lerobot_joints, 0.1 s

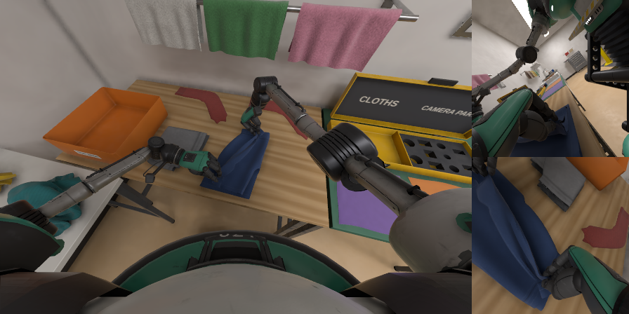R joints 58 2 -42 40 43 -80 -53, 570 -87 42, -11 -42 -90, 22 87 -44, 0, tips 17 35 125, 22 51 126, 2 48 125, -13 47 121, -27 49 109. L joints 26 46 -51 89 127 -68 -100, 335 74 56, -15 -57 -80, 20 78 -59, 0, tips 11 -39 124, 21 -49 125, 1 -51 126, -13 -48 123, -28 -49 110. Torso joints 330. Base. Head 0 54. Camera 92 0 574, 54 0 -84, 0 -100 0
{"right_j1.pos": 58.1, "right_j2.pos": 2.2, "right_j3.pos": -41.8, "right_j4.pos": 39.5, "right_j5.pos": 43.3, "right_j6.pos": -80.3, "right_j7.pos": -53.2, "right_grip.pos": 0, "right_thumb_x.pos": 16.6, "right_thumb_y.pos": 34.7, "right_thumb_z.pos": 124.7, "right_index_x.pos": 21.9, "right_index_y.pos": 50.8, "right_index_z.pos": 125.8, "right_middle_x.pos": 1.9, "right_middle_y.pos": 48.4, "right_middle_z.pos": 125.1, "right_ring_x.pos": -12.5, "right_ring_y.pos": 47.0, "right_ring_z.pos": 121.2, "right_little_x.pos": -27.2, "right_little_y.pos": 49.0, "right_little_z.pos": 109.3, "left_j1.pos": 25.9, "left_j2.pos": 45.7, "left_j3.pos": -50.5, "left_j4.pos": 88.8, "left_j5.pos": 126.7, "left_j6.pos": -68.4, "left_j7.pos": -100.3, "left_grip.pos": 0, "left_thumb_x.pos": 11.3, "left_thumb_y.pos": -39.1, "left_thumb_z.pos": 123.8, "left_index_x.pos": 21.4, "left_index_y.pos": -48.7, "left_index_z.pos": 125.2, "left_middle_x.pos": 1.2, "left_middle_y.pos": -51.1, "left_middle_z.pos": 126.0, "left_ring_x.pos": -12.7, "left_ring_y.pos": -48.4, "left_ring_z.pos": 122.5, "left_little_x.pos": -28.0, "left_little_y.pos": -49.4, "left_little_z.pos": 109.6, "t1.pos": 330.5, "forward.pos": 0.0, "left.pos": 0.0, "turn_left.pos": 0.0, "pan.pos": 0.1, "tilt.pos": 54.5}

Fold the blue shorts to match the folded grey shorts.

{"right_j1.pos": 58.5, "right_j2.pos": 1.5, "right_j3.pos": -42.4, "right_j4.pos": 38.1, "right_j5.pos": 42.8, "right_j6.pos": -80.2, "right_j7.pos": -53.4, "right_grip.pos": 0, "right_thumb_x.pos": 21.0, "right_thumb_y.pos": 76.6, "right_thumb_z.pos": 101.4, "right_index_x.pos": 17.8, "right_index_y.pos": 25.9, "right_index_z.pos": 113.2, "right_middle_x.pos": 5.4, "right_middle_y.pos": 37.5, "right_middle_z.pos": 118.8, "right_ring_x.pos": -12.5, "right_ring_y.pos": 47.6, "right_ring_z.pos": 122.1, "right_little_x.pos": -27.0, "right_little_y.pos": 49.5, "right_little_z.pos": 109.3, "left_j1.pos": 25.1, "left_j2.pos": 44.7, "left_j3.pos": -50.5, "left_j4.pos": 87.6, "left_j5.pos": 126.6, "left_j6.pos": -68.0, "left_j7.pos": -101.6, "left_grip.pos": 0, "left_thumb_x.pos": 20.6, "left_thumb_y.pos": -79.6, "left_thumb_z.pos": 100.9, "left_index_x.pos": 18.3, "left_index_y.pos": -26.2, "left_index_z.pos": 113.2, "left_middle_x.pos": 5.3, "left_middle_y.pos": -38.1, "left_middle_z.pos": 119.1, "left_ring_x.pos": -12.4, "left_ring_y.pos": -47.0, "left_ring_z.pos": 121.9, "left_little_x.pos": -27.9, "left_little_y.pos": -49.4, "left_little_z.pos": 109.6, "t1.pos": 330.5, "forward.pos": 0.0, "left.pos": 0.0, "turn_left.pos": 0.0, "pan.pos": 0.1, "tilt.pos": 54.5}
